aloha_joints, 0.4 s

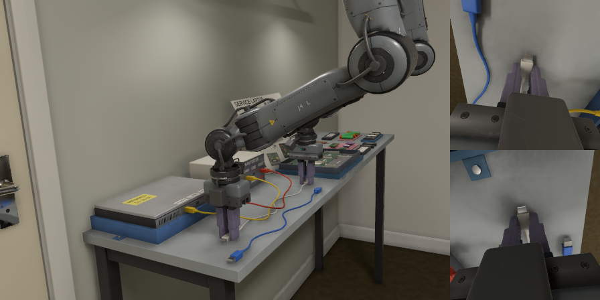R joints -15 21 -12 88 -38 -63 143, 276 -264 14, 0 0 -100, -100 1 0, 16. L joints -19 -7 -3 89 20 -69 71, 281 207 14, 0 0 -100, 100 -1 0, 16. Torso joints 711. Base. Camera -188 931 374, 53 -82 -19, -84 -53 -6
[-0.339, -0.117, -0.055, 1.555, 0.354, -1.201, 1.244, 0.17, -0.267, 0.363, -0.212, 1.536, -0.667, -1.098, 2.503, 0.17, 0.711, 0.000, 0.000, 0.000]

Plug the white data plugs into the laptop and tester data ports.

[-0.353, -0.104, -0.076, 1.601, 0.371, -1.235, 1.237, 0.00, -0.282, 0.353, -0.180, 1.575, -0.710, -1.128, 2.512, 0.00, 0.711, 0.000, 0.000, 0.000]
